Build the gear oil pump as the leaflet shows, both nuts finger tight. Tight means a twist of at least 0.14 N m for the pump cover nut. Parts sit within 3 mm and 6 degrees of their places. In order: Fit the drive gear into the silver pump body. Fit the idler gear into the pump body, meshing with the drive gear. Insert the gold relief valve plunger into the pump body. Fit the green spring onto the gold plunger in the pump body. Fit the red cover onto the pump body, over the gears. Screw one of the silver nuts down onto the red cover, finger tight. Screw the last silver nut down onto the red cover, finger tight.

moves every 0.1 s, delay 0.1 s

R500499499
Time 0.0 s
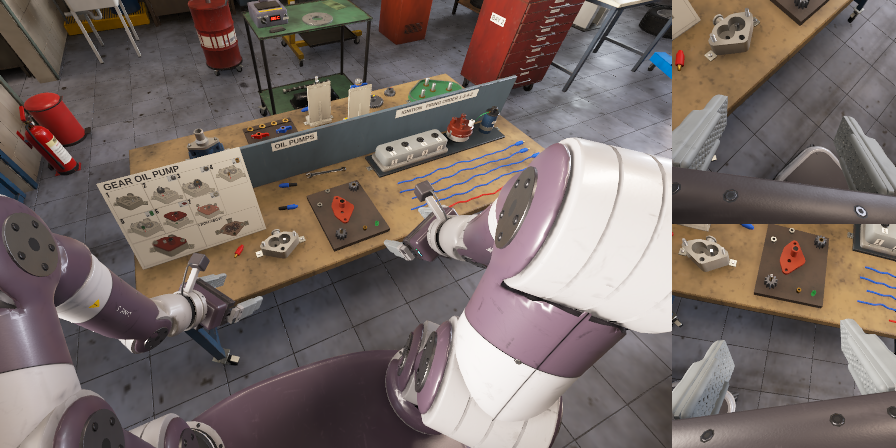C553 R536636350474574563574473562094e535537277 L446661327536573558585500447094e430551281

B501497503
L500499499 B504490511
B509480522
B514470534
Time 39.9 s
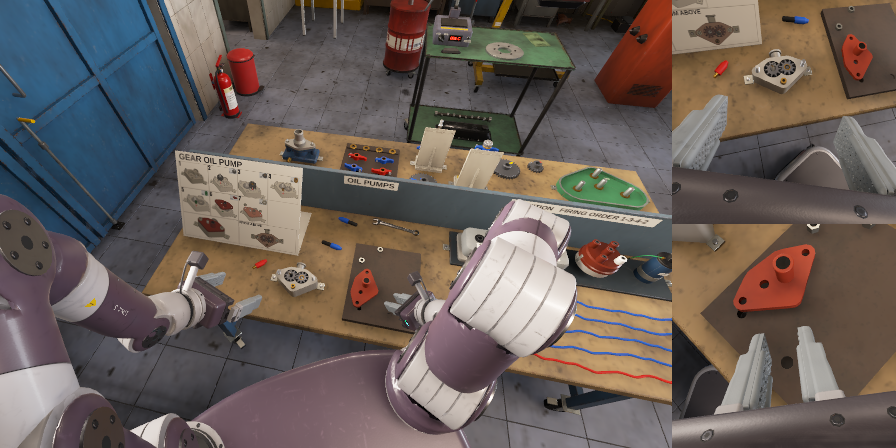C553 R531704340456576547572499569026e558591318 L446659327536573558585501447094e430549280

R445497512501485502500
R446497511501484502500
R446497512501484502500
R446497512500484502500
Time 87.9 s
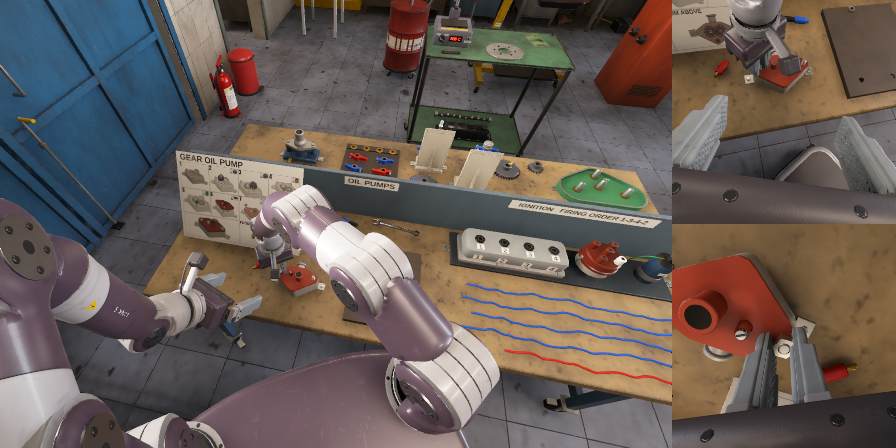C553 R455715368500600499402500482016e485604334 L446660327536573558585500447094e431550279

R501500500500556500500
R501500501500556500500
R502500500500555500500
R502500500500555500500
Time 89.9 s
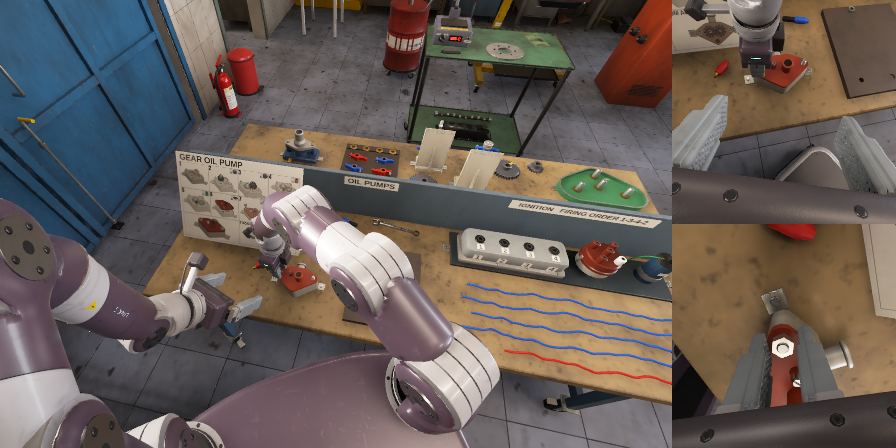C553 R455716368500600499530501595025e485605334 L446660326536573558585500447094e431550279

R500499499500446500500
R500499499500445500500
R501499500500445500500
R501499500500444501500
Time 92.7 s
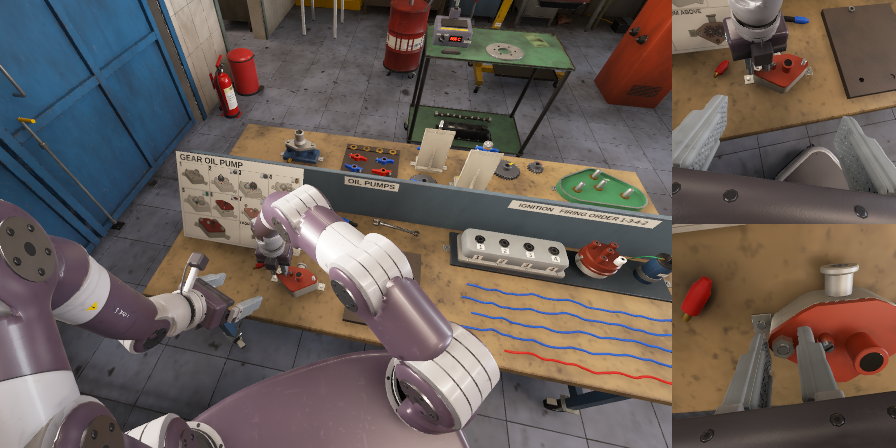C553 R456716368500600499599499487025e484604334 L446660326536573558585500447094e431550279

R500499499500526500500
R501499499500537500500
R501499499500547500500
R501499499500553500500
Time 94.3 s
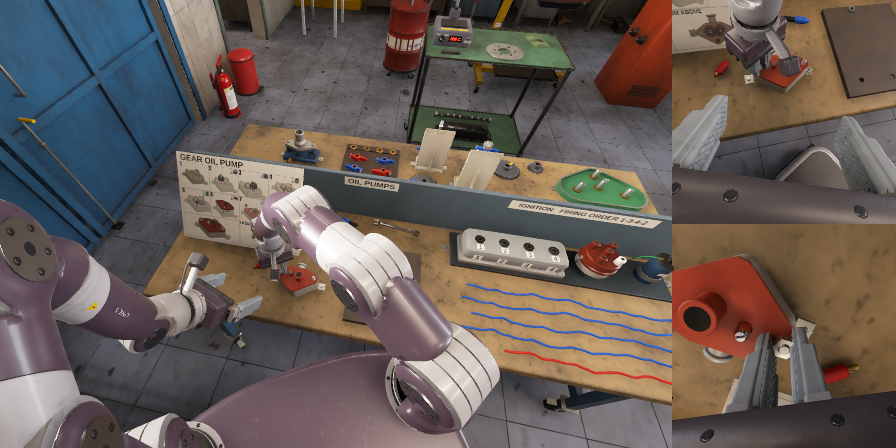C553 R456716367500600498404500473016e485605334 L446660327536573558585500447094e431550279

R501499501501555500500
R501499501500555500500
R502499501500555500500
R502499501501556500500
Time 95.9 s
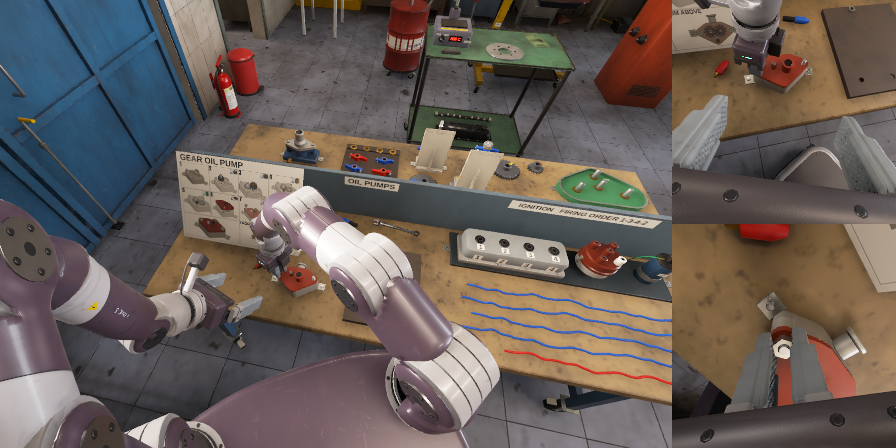C553 R455716368500600499561501579016e485605334 L446660326536573558585500447094e431550279

R502499499500486500500
R501499499500474500500
R501499500501463500500
R501499500501453500500
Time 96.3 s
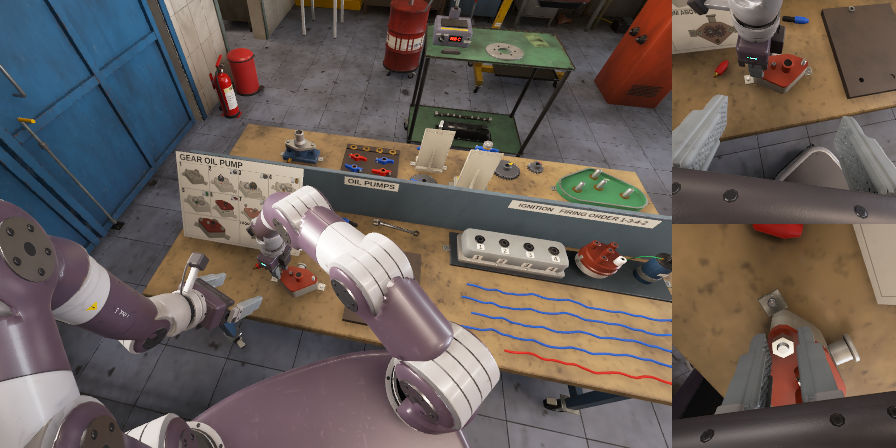C553 R455716368500600499544501590025e485605334 L446660326536573558585500447094e431550279

R501499499500447500500
R501499499500445500500
R501499499500445500500
R501499499500445500500
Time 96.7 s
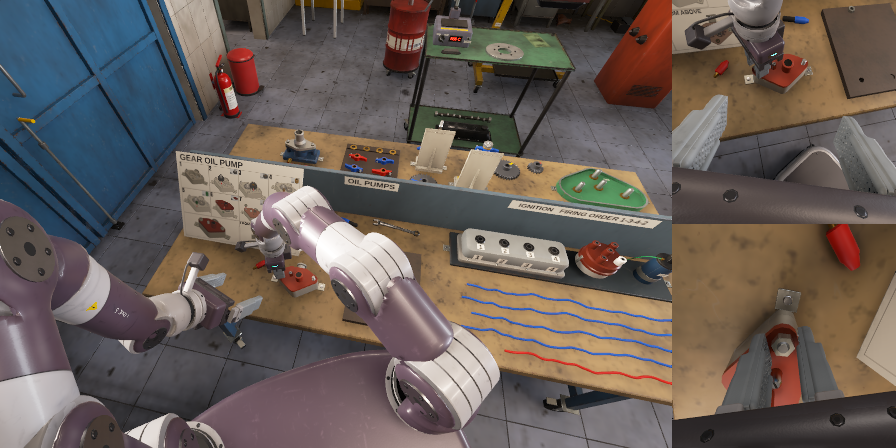C553 R456716368500600499473501596025e485605334 L446660326536573558585500447094e431550279

R500499499500444500500
R500499499500444500500
R501499499500445500500
R501500499500445500500
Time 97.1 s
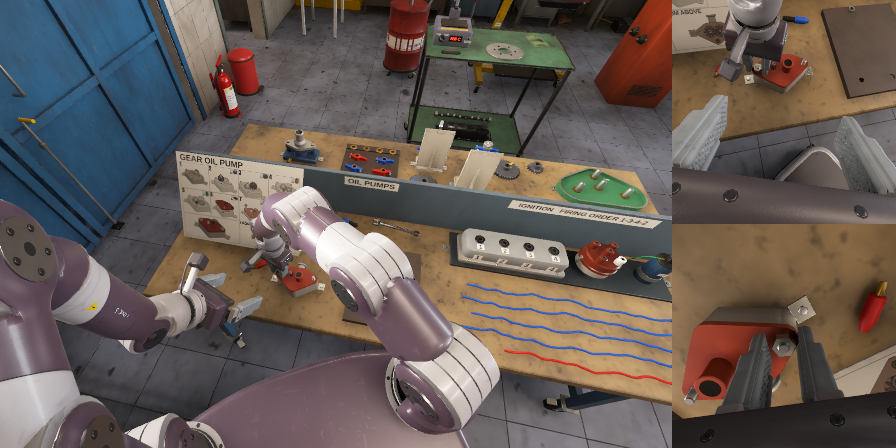C553 R455716368500600499412501547025e485605334 L446660326536573558585500447094e431550279

R501499500500444500500
R501499500500444500500
R501499499500445500500
R501499499500445500500
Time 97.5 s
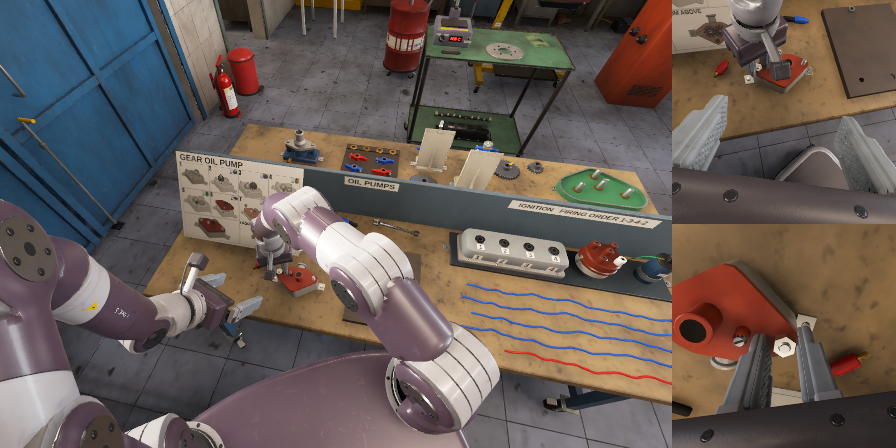C553 R455716368500600499405500470025e485605334 L446660326536573558585500447094e431550279

R501499499500444500500
R501499499500444500500
R501499499500445500500
R501499500500445500500
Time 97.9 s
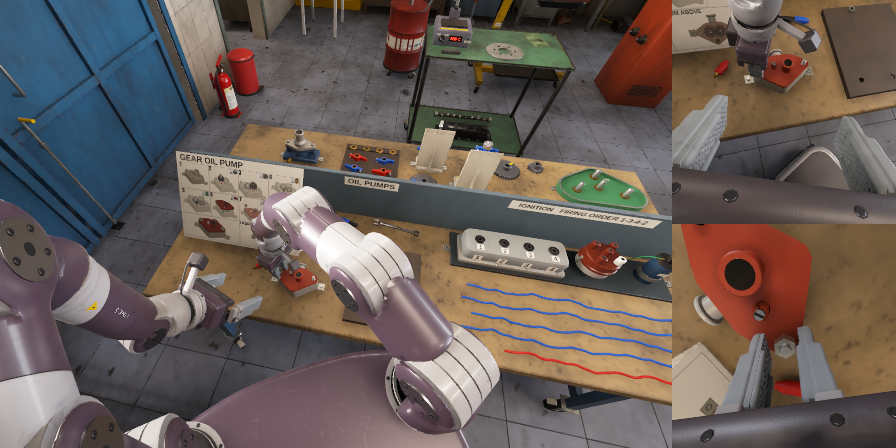C553 R456716368500600499465499406025e485605334 L446660326536573558585500447094e431550279

R501499500500444500500
R501499499500444500500
R500499499500445500500e498498502 Le500500500
R500499499500445501500
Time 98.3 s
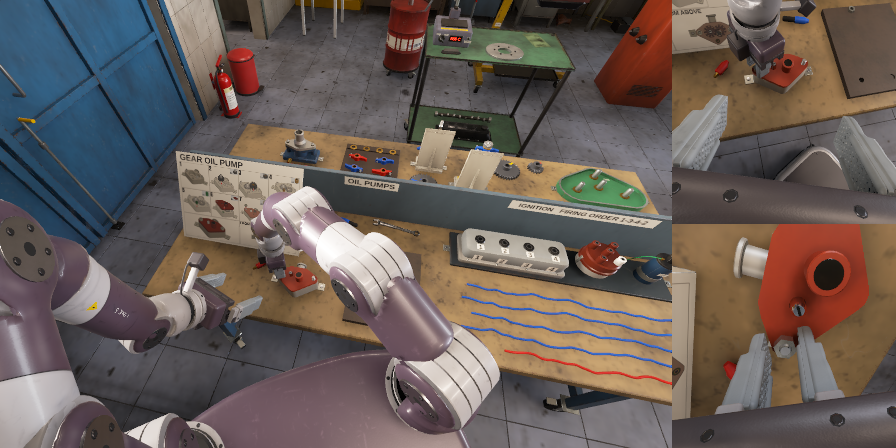C553 R456716368501600499543499410025e484605334 L446660326536573558585500447094e431550279

R501500499500444501500
R501500499501444500500
R501499500501448500500
R501498499500467500500
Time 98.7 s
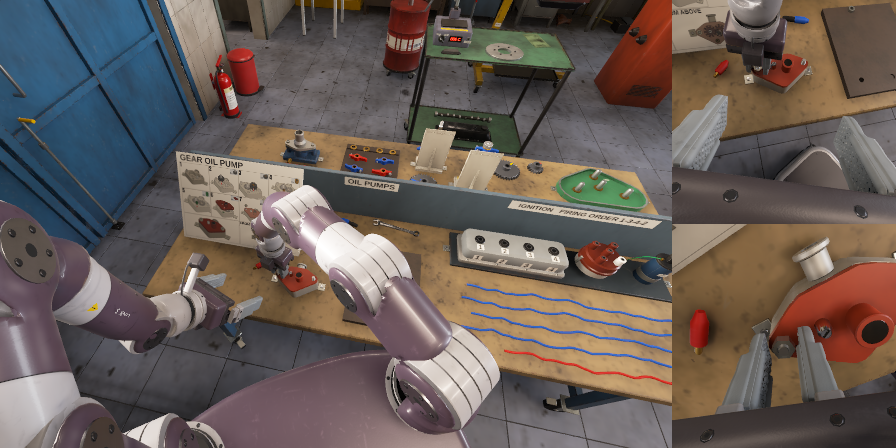C553 R455717368501600499595499468025e484605334 L446660326536573557585500447094e431550279

R501499499
R501499499500498500500
hold
hold
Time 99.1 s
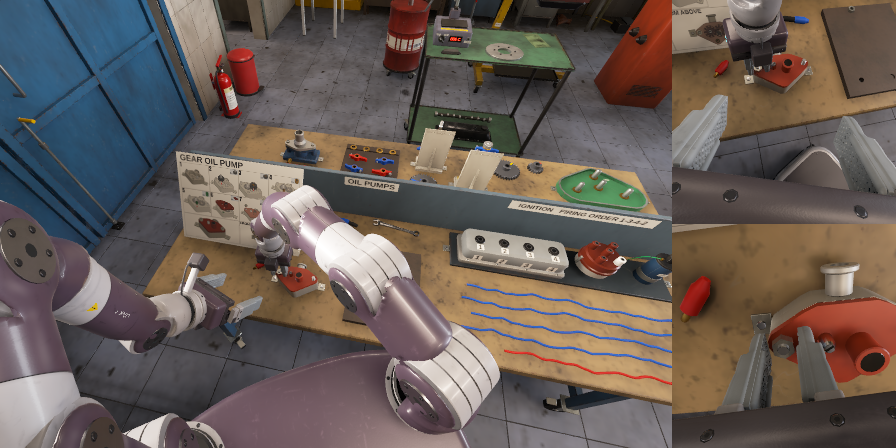C553 R456716368501600499599499487025e484605334 L446660326536573558585500447094e431550279

R501499499500506500484
R501499499500514500500
R501499500500526500500
R501499499500538500500
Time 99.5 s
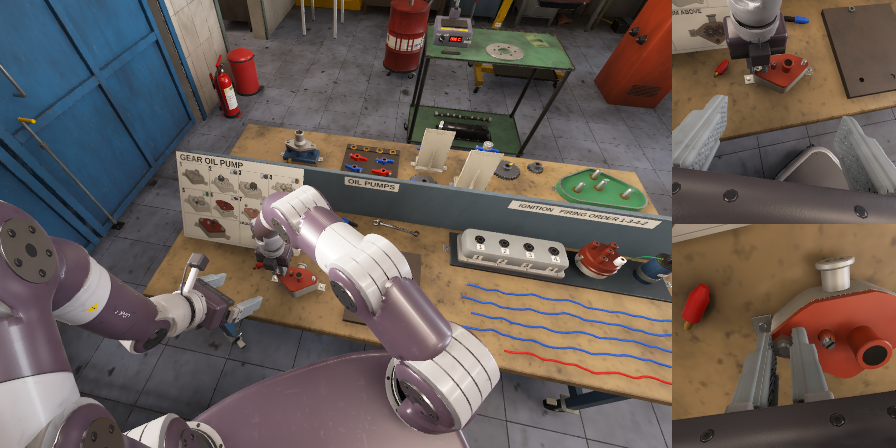C553 R456716368501600499595499468016e484605334 L446660326536573558585500447094e431550279

R501499499500547500500
R501499499500552500500
R501499499500555500500
R501499499500555500500
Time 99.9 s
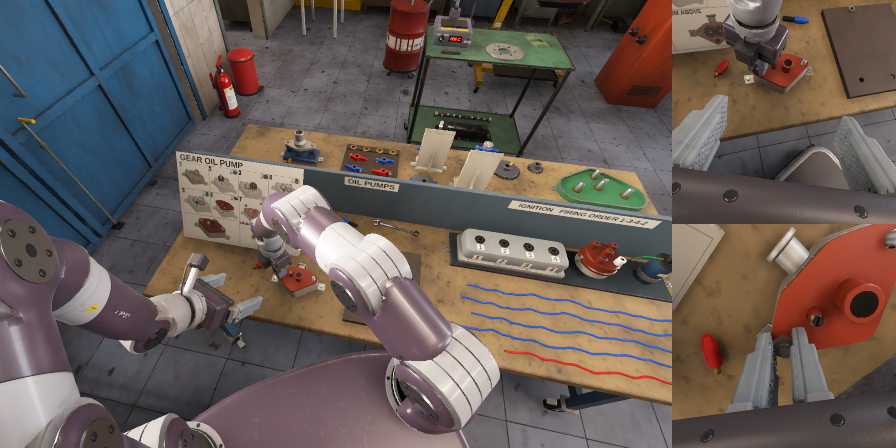C553 R455716367500600499558499419016e484605334 L446660326536573558585500447094e431550278

R501499500500556500500
R501499500500556500500
R501499500500556500500
R501499500500555500500
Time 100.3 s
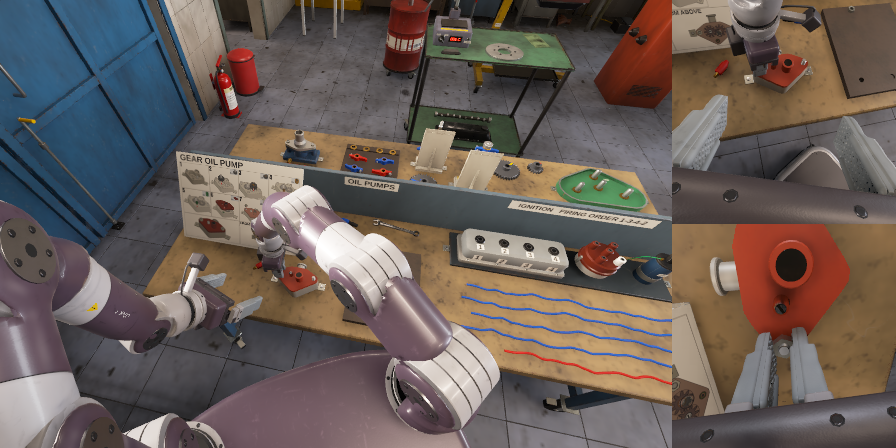C553 R456716368500600499471499404016e484605335 L446660326536573558585500447094e431550279

R501499500500555500500
R501499500500555500500
R501499500500556500500
R501499500500556500500
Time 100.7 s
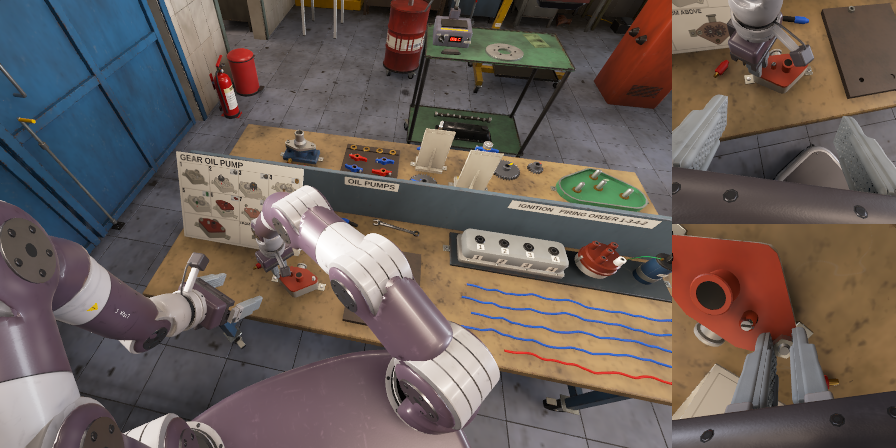C553 R456716368500600499416499445016e485605334 L446660327536573558585500447094e431550279

R501499500500555500500
R501499500500555500500
R501500500500555499500
R501500500500556499500
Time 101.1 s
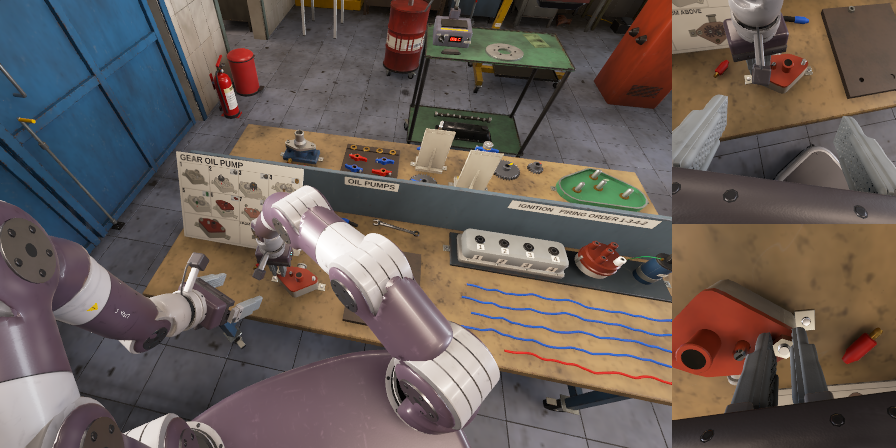C553 R455717367500600499402500522016e485605334 L446660327536573558585500447094e431550279

R502499500500556500500
R502499500500556500500
R502499500500555500500
R502499500500555500500
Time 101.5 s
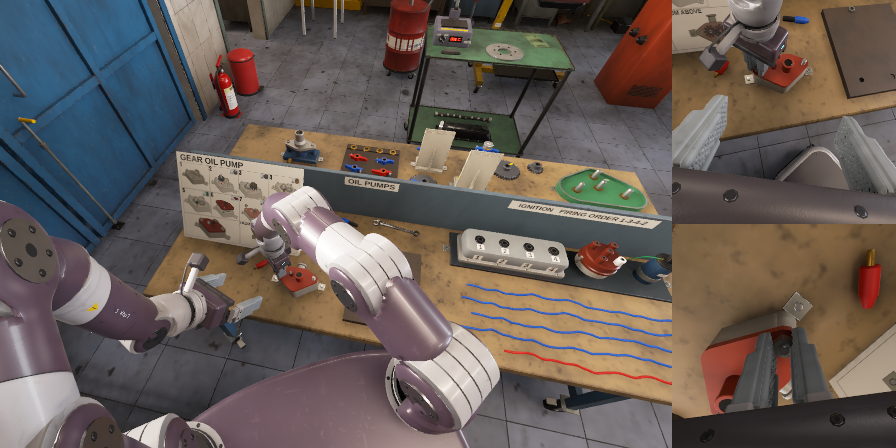C553 R456717368500600499457501590016e485605334 L446660327536573558585500447094e431550279

R502499500500556500500
R502499500500556500500
R502499500500555499500
R502499500500551499500
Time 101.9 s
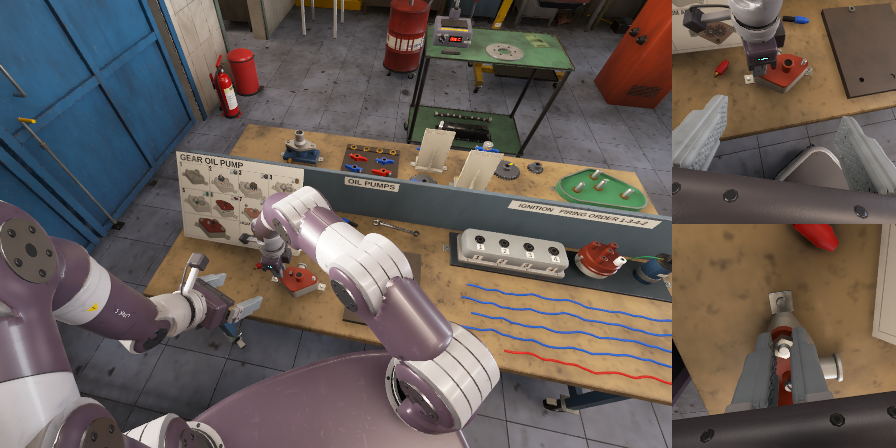C553 R455717368500600499526501597016e485605334 L446660326536573558585500447094e431550279

R502499500500533500500
R502499500500513500500
hold
hold
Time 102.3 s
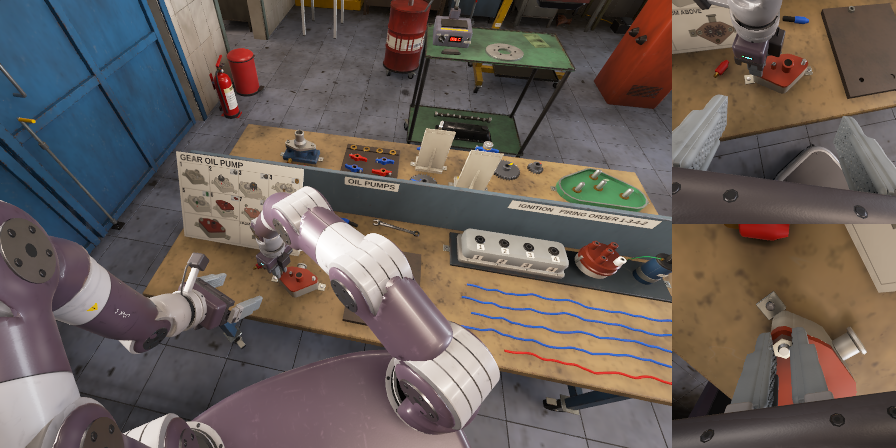C553 R455717368500600499561501579016e485606334 L446660327536573558585500447094e431550279

R501499500500500500500
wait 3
R501499499500500500500
hold
hold
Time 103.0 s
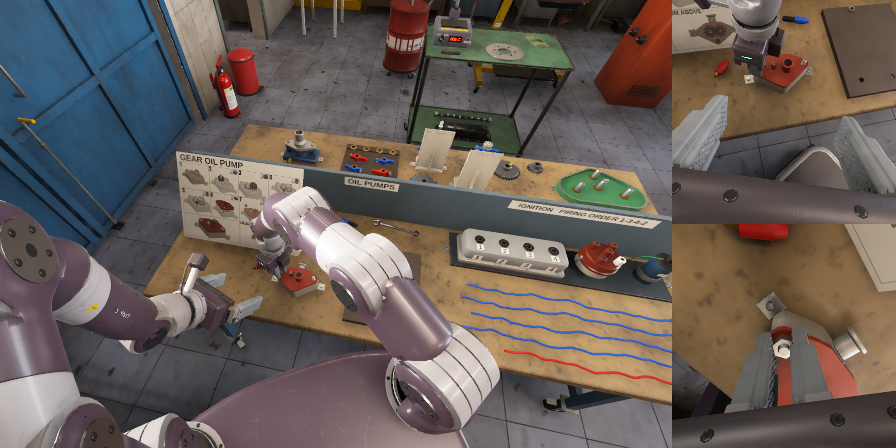C553 R455717368500600498562501578016e485606334 L446660326536573558585500447094e431550279

hold
R501499499500499500510
R501499500501493500509
R502499500501486500500
R502499499500474500500
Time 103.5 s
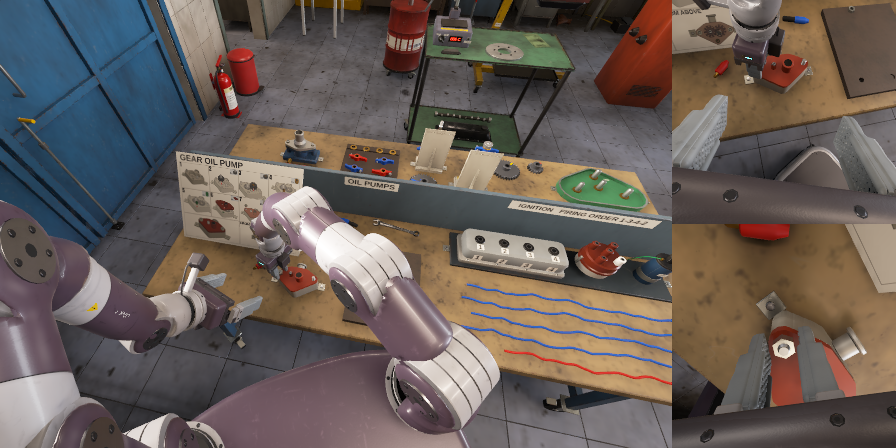C553 R455717368500600499559501581025e484606334 L446660326536573558585500447094e431550279

R501499499500462500500
R501500499500451500500
R501500499500446500500
R501499499500443500500
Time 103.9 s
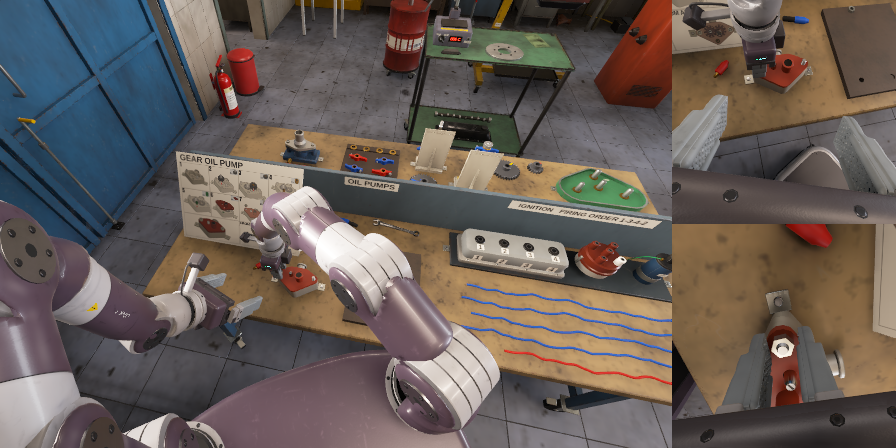C553 R455717368500600499512501599025e484606334 L446660326536573558585500447094e431550279

R501499499500442500500
R501499499500442500500
R501499499500442500500
R500499500500442501500
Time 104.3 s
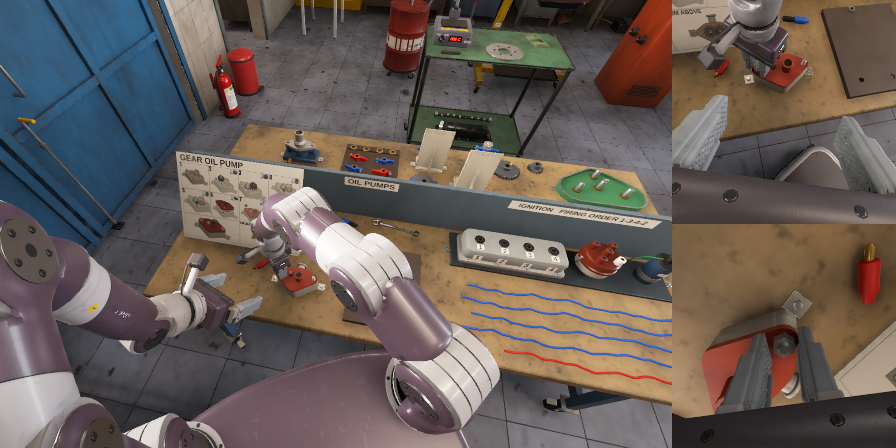C553 R456717368501600499427501568025e484606334 L446660326536573558585500447094e431550279

R500499499500442501500
R501499499500442500500
R501499499500443500500
R501499500500443500500
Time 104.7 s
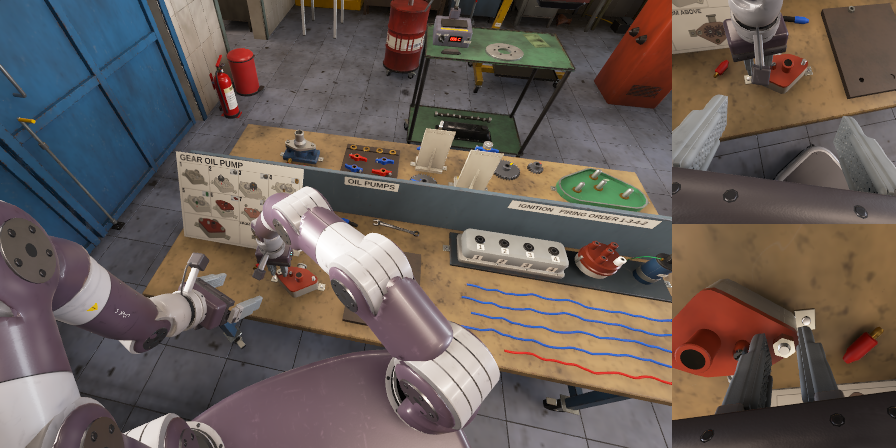C553 R455717368500600499400500502025e485605334 L446660326536573558585500447094e431550279

R501499500500442500500
R501499499500442500500
R501499499500442500500
R501499499500442500500
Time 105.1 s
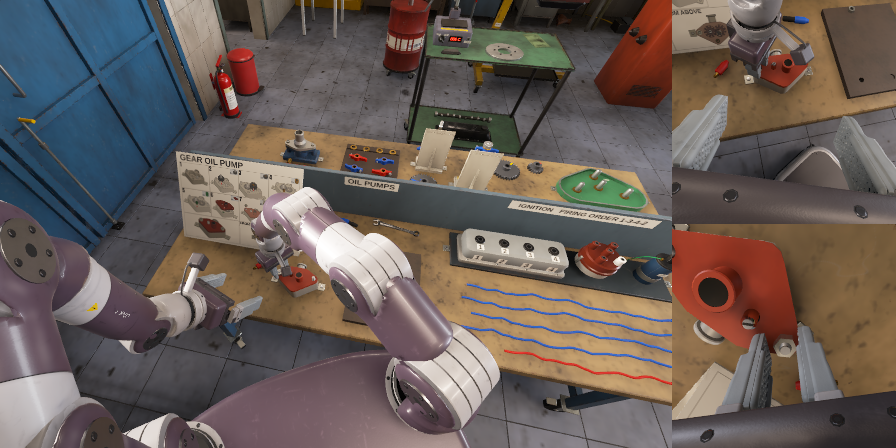C553 R456717368500600499431499427025e485606334 L446660326536573558585500447094e431550279

R501499499501442500500
R501499499501442500500
R500499500500446500500
R500499500500465500500
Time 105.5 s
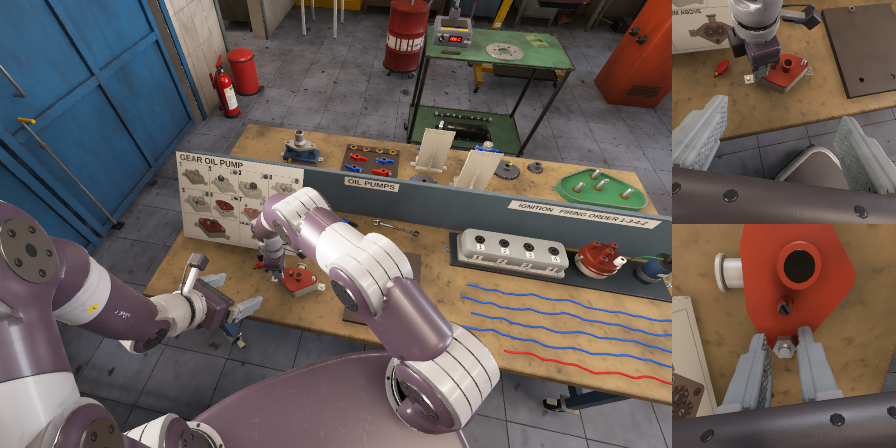C553 R456717368501600499508499400025e485605334 L446660326536573558585500447094e431550279

R501499499
hold
hold
R501499499500506500481
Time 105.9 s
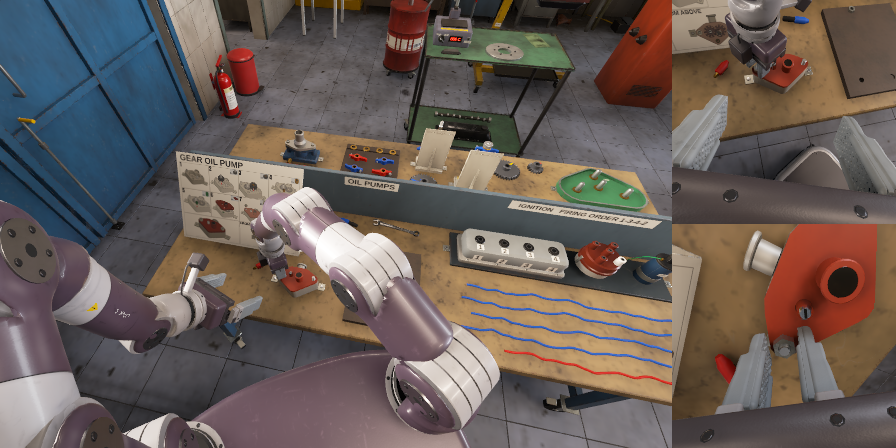C553 R455717368501600499538499408025e484605334 L446660326536573558585500447094e431550279

R501499500500514500500
R501499500500526500500
R501499500500537500500
R501499500500546500500
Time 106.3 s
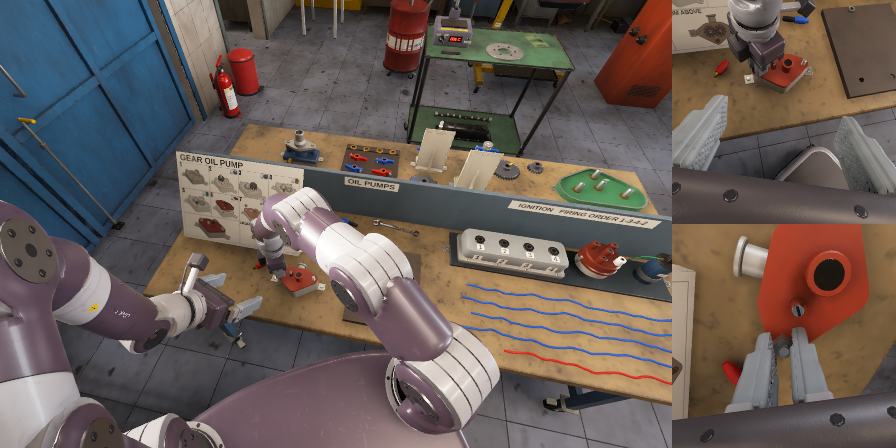C553 R456717368501600499519499402016e485606334 L446660326536573558585500447094e431550279

R501499500500551500500
R501499500500553500500
R501499500500553500500
R501499500500553500500
